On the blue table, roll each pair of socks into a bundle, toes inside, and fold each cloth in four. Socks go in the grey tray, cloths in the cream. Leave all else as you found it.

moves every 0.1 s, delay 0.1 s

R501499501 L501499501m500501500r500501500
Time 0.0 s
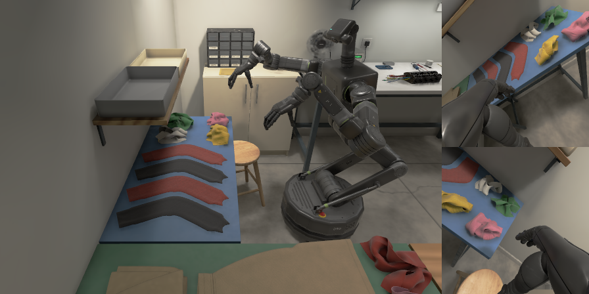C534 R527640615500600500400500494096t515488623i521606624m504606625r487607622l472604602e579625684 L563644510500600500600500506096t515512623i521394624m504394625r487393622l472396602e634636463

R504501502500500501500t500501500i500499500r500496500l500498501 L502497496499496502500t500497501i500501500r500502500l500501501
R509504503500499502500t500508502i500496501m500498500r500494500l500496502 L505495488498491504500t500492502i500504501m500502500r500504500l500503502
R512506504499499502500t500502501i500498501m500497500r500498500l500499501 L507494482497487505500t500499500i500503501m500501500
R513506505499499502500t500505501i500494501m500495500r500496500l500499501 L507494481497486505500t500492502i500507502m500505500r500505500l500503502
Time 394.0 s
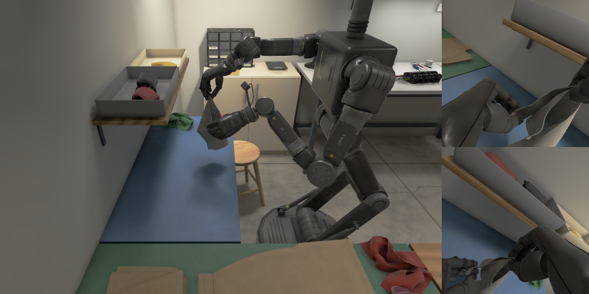C534 R489606496485599502402485509000t516543623i521556625m504554624r487551621l473553610e532577570 L490632484434554552561500579000t515461625i521447627m504448626r487451622l473449609e588650437

Lt501492498m500502499
Lt502486495i499510496m500504497
Lt502480492i498512495m501505496
Lt502480493
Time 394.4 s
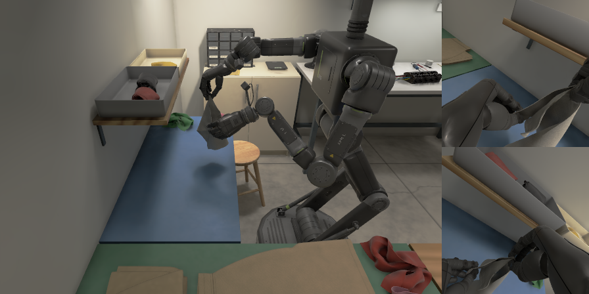C534 R489606496485599502402485509000t516543623i521556625m504554624r487551621l473553610e532577570 L490632484434554552561500579000t514461626i522448626m504450626r487453621l472451609e588650437

Lm501505498
hold
hold
hold
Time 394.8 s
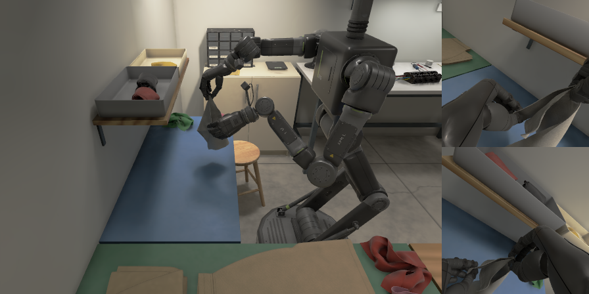C534 R489606496485599502402485509000t516543623i521556625m504554624r487551621l473553610e532577570 L490632484434554552561500579000t514460626i522448626m504450626r487453621l472451609e588650437

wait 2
L500499500
hold
L501499500
hold
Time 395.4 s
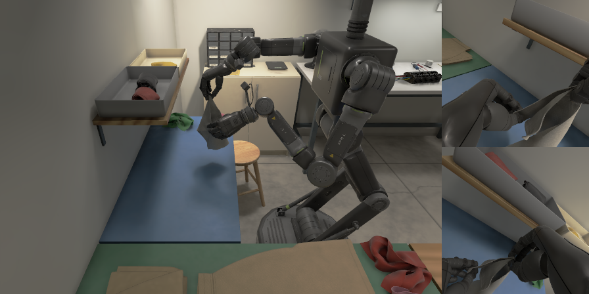C534 R489606496485599502402485509000t516543623i521556625m504554624r487551621l473553610e532577570 L489632484434554552561500579000t514460626i522448626m504450626r487453621l472451609e588650437

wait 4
R502499503496499500500 L502494496498504499500
R503500505492498500500 L503488492495508497500
R503500506491498500500e503508520 L503485490493510497500
R503500506491498500500e503506518 L503486491494510497500
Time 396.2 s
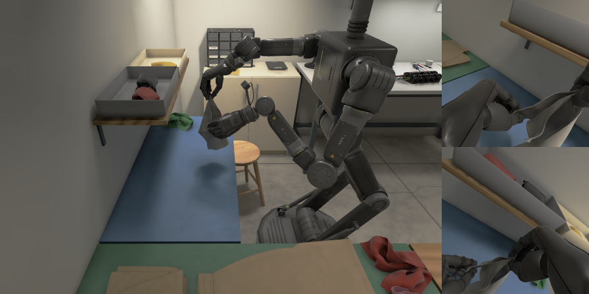C534 R489606497485599496401485509000t516543623i521556625m504554624r487551621l473553610e533579574 L490630482438557553566501575000t514460626i522448626m504450626r487453621l472451609e586648433

R503501506491498500500 L503487490494510497500
R503501505491497500500 L503487490494510496500
R503500505491497500500 L503485490494510497500
R503501506491498500500 L503486492494510497500
